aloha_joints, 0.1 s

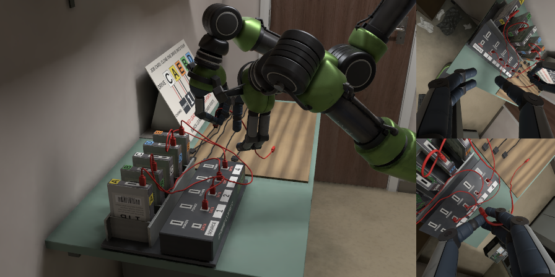R joints -29 29 89 4 -96 159, 566 27 267, -14 -29 -95, -63 -71 31, 0, tips 0 -8 144, 12 7 147, -12 -3 143. L joints 22 -1 133 59 -98 130, 467 226 323, 27 -27 -92, 52 -77 38, 31, tips 0 25 146, 12 -24 147, -12 -23 147. Torso joints 785. Base. Camera 318 1011 690, 24 -87 -43, -97 -26 -2
[0.386, -0.017, 2.325, 1.037, -1.708, 2.261, 0.25, 0.000, 0.025, 0.146, 0.012, -0.024, 0.147, -0.012, -0.023, 0.147, -0.505, 0.515, 1.560, 0.064, -1.683, 2.774, 0.00, 0.000, -0.008, 0.144, 0.012, 0.007, 0.147, -0.012, -0.003, 0.143, 0.785, 0.000, 0.000, 0.000]

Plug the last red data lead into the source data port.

[0.383, -0.018, 2.327, 1.034, -1.706, 2.263, 0.25, 0.000, 0.025, 0.146, 0.012, -0.024, 0.147, -0.012, -0.024, 0.147, -0.503, 0.513, 1.561, 0.065, -1.683, 2.773, 0.00, 0.000, 0.008, 0.136, 0.012, -0.010, 0.139, -0.012, -0.010, 0.139, 0.785, 0.000, 0.046, -0.002]
